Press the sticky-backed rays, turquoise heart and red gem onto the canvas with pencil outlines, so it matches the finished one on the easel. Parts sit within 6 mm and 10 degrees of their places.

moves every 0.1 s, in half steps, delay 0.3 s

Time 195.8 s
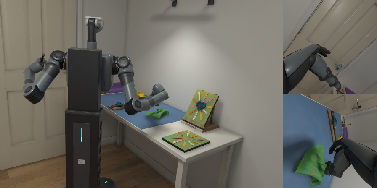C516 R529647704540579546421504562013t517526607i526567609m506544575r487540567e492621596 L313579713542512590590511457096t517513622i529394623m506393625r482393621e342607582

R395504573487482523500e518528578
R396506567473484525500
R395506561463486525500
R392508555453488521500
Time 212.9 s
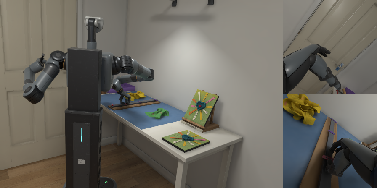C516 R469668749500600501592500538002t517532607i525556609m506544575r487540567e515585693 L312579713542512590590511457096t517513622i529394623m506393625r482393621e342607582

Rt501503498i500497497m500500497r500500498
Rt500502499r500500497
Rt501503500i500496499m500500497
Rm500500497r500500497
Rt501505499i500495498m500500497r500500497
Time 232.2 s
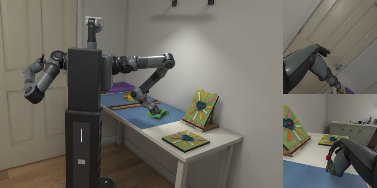C516 R540652649556582512547481414004t517532607i525560609m506545564r486542557e544550644 L313579713542512590590511457096t517513622i529394623m506393625r482393621e343608583

R581508394482504539500i500495498
R579510396491504551500t501506498m500501499r500500499e459418419
R579512394501502557500i499494497
R574516401506500556500t501507497
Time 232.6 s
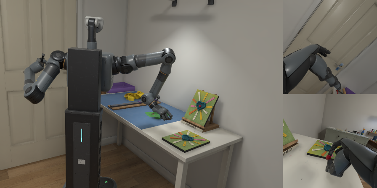C516 R557654626544590496547473416004t517532607i525559609m506544565r487542558e540537631 L313579713542512590590511457096t517513622i529394623m506393625r482393621e343608583

R570516412508498543500
R562520431509498529500
R546524449506498517500
R533524464
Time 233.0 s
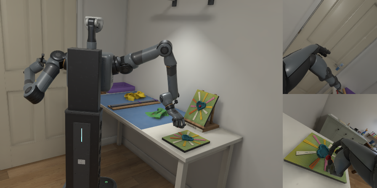C516 R572658605508600497552494415004t516532607i525559609m506545564r486542557e535527623 L313579713542512590590511457096t517513622i529394623m506393625r482393621e343608583

R516518480500498502500
R505512493
Rt502505498i500496498
R500502500t502503499i500497499m500499501r500500501
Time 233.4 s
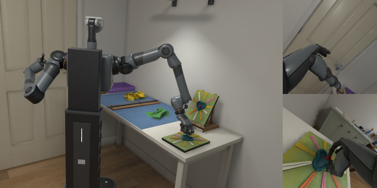C516 R579663596500600500553500415004t516532607i525559609m506545564r486542557e538533626 L313579713542512590590511457096t517513622i529394623m506393625r482393621e343608583

Rm500499502r500500502
Rm500499503
Rr500499502
hold
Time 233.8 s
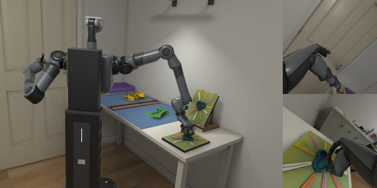C516 R580664596500600500553500415004t517532607i525560609m506544565r487542557e538534627 L313579713542512590590511457096t517513622i529394623m506393625r482393621e343608583

R498502502
R496510501
R496520499
R498524498
R500522500
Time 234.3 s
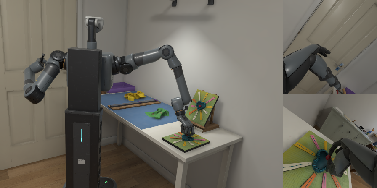C516 R579664596500600500553500415004t517532607i525560609m506544567r487541559e539534627 L313579713542512590590511457096t517513622i529394623m506393625r482393621e343608583

R502514500
R500510500t501503499i500498499m500500501
Rt500501500i500499500m500500501
Rt500500501i500501501m500500499
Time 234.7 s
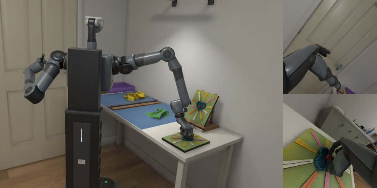C516 R579668596500600500553500415004t517532607i525559609m506544567r487541559e541538630 L313579713542512590590511457096t517513622i529394623m506393625r482393621e343608583

Rt500498501i500502501m500500499
Rt500498501i500503501
Rt500496501i500504501
Ri500504501
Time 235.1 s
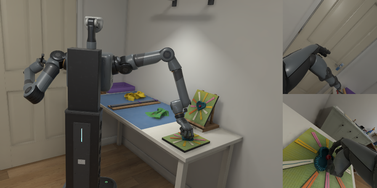C516 R579668596501600500553500415004t517531606i525560609m506544567r487541559e541538630 L312579713542512590590510457096t517513622i529394623m506393625r482393621e343608583

Rt500495502i500505501
R500506500i500506501
R498494500t500495503i500506502
R498482500i500506503e493482495
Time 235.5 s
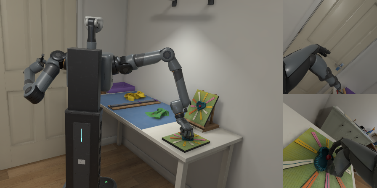C516 R579669596501600500553500415006t517530605i525560608m506544566r487541559e541538630 L312579713542512590590510457096t517513622i529394623m506393625r482393621e343608583

R500482498t500498502i500503501m500500509r500499507
Rt501502500i500497499m500500508
Ri500498499m500500507
Rt501503499i500497499m500500502
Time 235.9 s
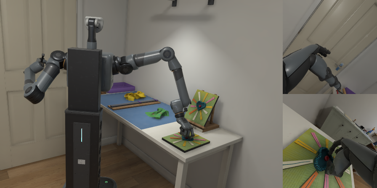C516 R579667596500600500553500415013t517526608i526566610m506544567r487541560e540536629 L313579713542512590590511457096t517513622i529394623m506393625r482393621e343608583

Rt500501500i500499500r500500501
R500500502i500500499
R500500500t499503500i499495500
hold
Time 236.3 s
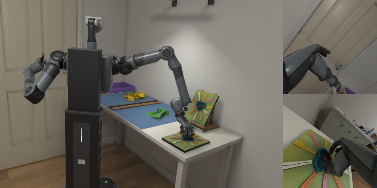C516 R579666596500600500553500415009t518528608i525564609m506544575r487540566e540535629 L313579713542512590590511457096t517513622i529394623m506393625r482393621e343608583

Rt500504500
Ri499495500
Rt500503500i499495500
Rt500503500i500495500
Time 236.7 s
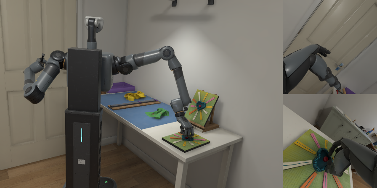C516 R579666596500600500553500415004t517531608i525559609m506544575r487540567e540535629 L313579713542512590590511457096t517513622i529394623m506393625r482393621e343608583

Rt500504500i500495500
Rt500504500i500496500
Rt500504500
Rt500505500
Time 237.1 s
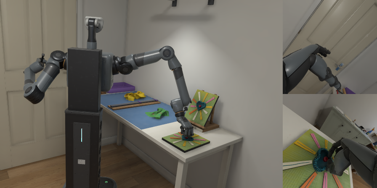C516 R579666596500600500553500415000t517535608i524553609m506544575r487540567e540535629 L313579713542512590590511457096t517513622i529394623m506393625r482393621e343608583

R500500502t500505500
R503500505t500501499i500498499
R506500507t501502498i500497498m500500498r500500498
R503502503m500500497r500500497
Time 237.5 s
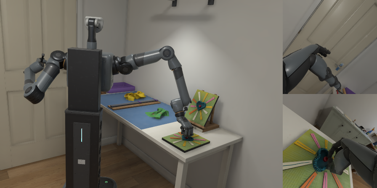C516 R579666596500600500553500415000t517539609i524551609m506544575r487540567e540535629 L313579713542512590590511457096t517513622i529394623m506393625r482393621e343608583

R500510502m500500497
R500518500m500500497r500500497
R500518500m500500497
R500514500t501503499i500497499r500501498
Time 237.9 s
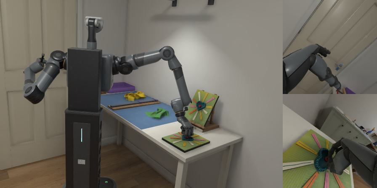C516 R579667597500600500553500415000t517539608i524550609m506544572r487540564e540536629 L313579713542512590590511457096t517513622i529394623m506393625r482393621e343608583

Rt501505499i500495498m500500498r500501498
Rt501506499m500500497r500500497
Rm500500497r500500497
R500506502t501504499i500497499m500500499r500500499
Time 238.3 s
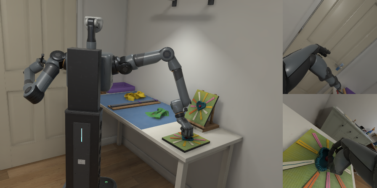C516 R579668597501600500553500415000t517539606i524550607m506544569r487541562e541538630 L312579713542512590590510457096t517513622i529394623m506393625r482393621e343608583

R500496502t500496501i500506501m500500503r500500503
R498484500i501507501m500500506r500499506
R494472501500500498500t500489502i501514501m500500506
R482458504496500493500t500485502i502517501m500500505r500500504
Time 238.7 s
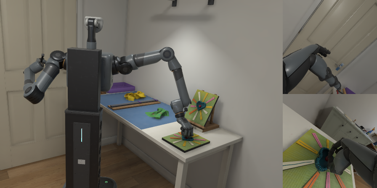C516 R580668597500600500553500415000t517539607i524550608m506544568r487541560e540537630 L313579713542512590590510457096t517513622i529394623m506393625r482393621e343608583

R469442509495500485500t500482500i502519500
R455426516490500476500t500483503i501518505
R440412524488500466500t500485507i501513507r500500501
R432414528487500462500t500489507i501509507
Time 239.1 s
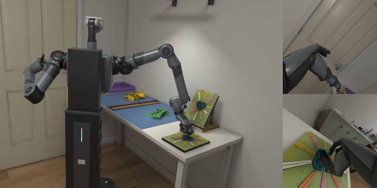C516 R576659598506600498553495415016t517524608i526569609m506544574r487540566e536529626 L313579713542512590590511457096t517513622i529394623m506393625r482393621e343608583

R434428525487502462500e470470478
R444450523488502466500e491494488
R455472518490500474500
R468490513492500481500
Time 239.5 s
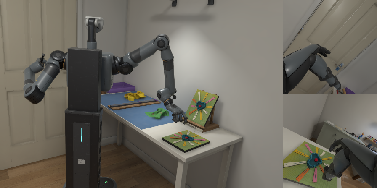C516 R564641602531594489549474417038t517509615i527583617m506544575r487540567e527517620 L312579713542512590590510457096t517513622i529394623m506393625r482393621e343608583

R485502507495500489500
R495508503
hold
hold
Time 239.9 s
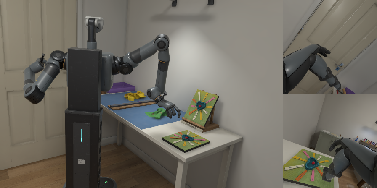C516 R557637605545588484544463419039t517508615i527584617m506544575r487540567e530520621 L313579713542512590590511457096t517513622i529394623m506393625r482393621e343608583

hold
hold
hold
hold
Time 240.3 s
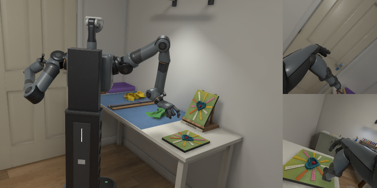C516 R557637605545588484544462419039t517508615i527584617m506544575r487540567e530521622 L313579713542512590590511457096t517513622i529394623m506393625r482393621e343608583

hold
hold
hold
hold
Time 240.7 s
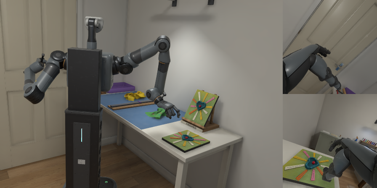C516 R557638605545588484544462419039t517508615i527584617m506544575r487540567e530521622 L313579713542512590590511457096t517513622i529394623m506393625r482393621e343608583

hold
hold
hold
hold
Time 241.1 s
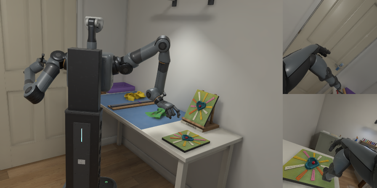C516 R557637605545588484544462419039t517508615i527584617m506544575r487540567e530521622 L313579713542512590590511457096t517513622i529394623m506393625r482393621e343608583

done
